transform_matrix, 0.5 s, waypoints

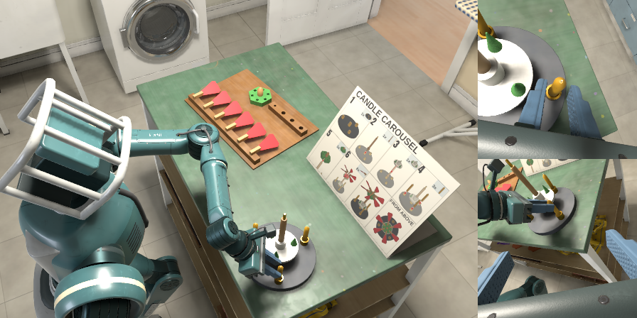R 318 -363 215, 57 65 -50, 58 -75 -31, 110. L 458 -165 97, 60 -22 -77, -34 -94 0, 26. Base. Camera 224 -644 1180, 17 61 -77, 96 -27 0
right matrix: 0.578 0.580 0.575 0.318 0.109 -0.752 0.650 -0.363 0.809 -0.313 -0.498 0.215; gripper: 0.110
left matrix: 0.723 -0.337 0.603 0.458 -0.258 -0.941 -0.216 -0.165 0.641 0.001 -0.768 0.097; gripper: 0.026
base: 0.000 0.000 0.000

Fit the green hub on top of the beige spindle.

right matrix: 0.578 0.580 0.575 0.318 0.108 -0.753 0.650 -0.363 0.809 -0.313 -0.498 0.215
left matrix: 0.735 -0.276 0.619 0.442 -0.215 -0.961 -0.174 -0.103 0.643 -0.005 -0.766 0.140; gripper: 0.046
